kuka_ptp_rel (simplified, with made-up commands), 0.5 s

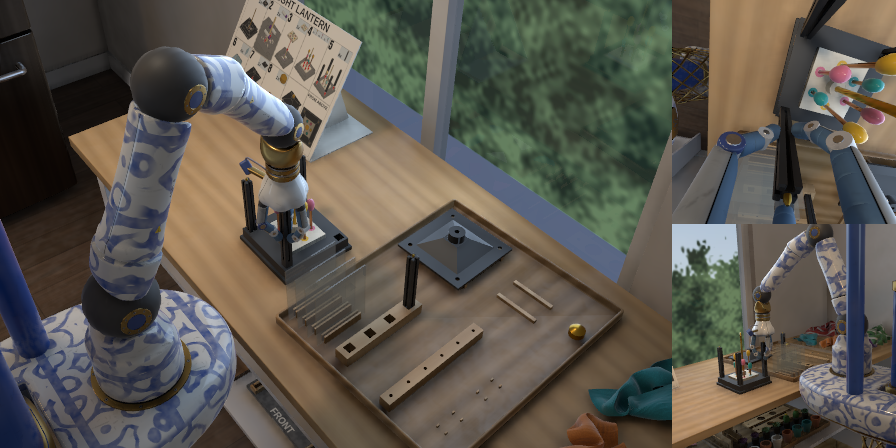R joints 3 18 21 122 -7 42 38, 418 108 122, 0 3 -100, 96 -27 -1, 14, tips 0 -13 147, 15 10 147, -12 7 146. Torso joints 578. Base. Camera -152 -791 1135, 45 58 -68, 79 -61 0

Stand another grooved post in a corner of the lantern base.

PTP_REL {A1 -0.66, A2 1.90, A3 -0.65, A4 0.66, A5 -1.05, A6 -2.47, A7 0.84}
GRIP(0.5)
SET_middle({middle_x -1.0, middle_y 0.8, middle_z 0.5})
